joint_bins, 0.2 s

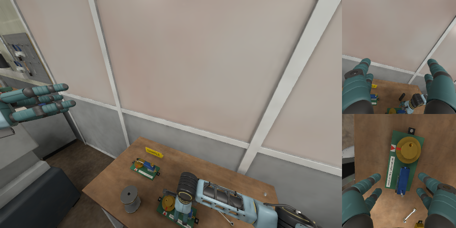R joints 36 30 -68 110 41 -92 85, 378 -67 95, 7 4 -100, 95 -30 6, 74, tips 19 -44 128, 19 46 130, -19 46 130, -19 -46 130. L joints 31 40 31 132 -90 82 -67, 429 259 620, 74 -67 -7, -59 -70 41, 112, tips 19 66 131, 19 -66 131, -19 -66 131, -19 66 131. Torso joints 750. Base. Camera 144 -4 737, 86 -5 -50, -6 -100 0

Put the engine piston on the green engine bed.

133 157 120 154 123 148 87 103 128 139 119 128 120 118 128 120 118 128 136 118 129 129 127 128 128 128 129 255 128 128 128 128 128 128 128 128 128 128 128 128 127 128 128 128
